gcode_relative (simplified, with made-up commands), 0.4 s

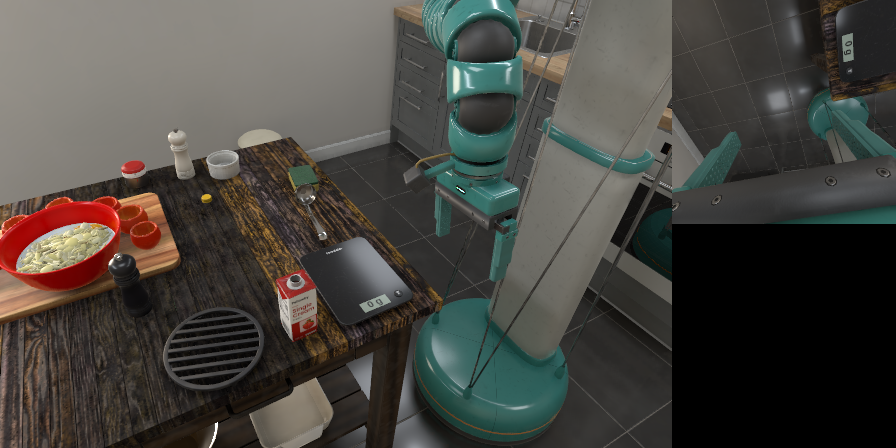R 581 285 266, -4 10 -99, -3 -100 -9, 110. Camera 978 631 702, -36 -69 -62, -89 46 0

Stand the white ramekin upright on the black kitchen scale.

G91 G1 X34.9 Y-56.8 Z-12.9 A7.7 B1.8 C-3.2 S110.0
